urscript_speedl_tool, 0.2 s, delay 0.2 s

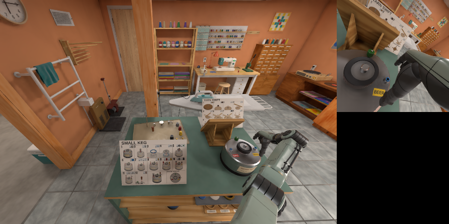R 611 649 504, 1 100 5, 25 -5 97, 81, tips 20 -11 148, 19 125 148, 8 53 90, -13 48 80. Base. Head 57 36. Camera 830, 0 59 81, 100 0 0

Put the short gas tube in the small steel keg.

speedl(in_tool([0.001, 0.004, -0.089, 0.00, 0.00, 0.00]), a=5)
rq_move(108)
set_thumb([0.001, 0.062, 0.006])
set_index([0.000, -0.057, 0.004])
set_middle([0.000, 0.000, 0.000])
set_ring([0.000, 0.000, 0.000])
set_base([0.000, 0.000, 0.00])
set_head([0.00, 0.00])
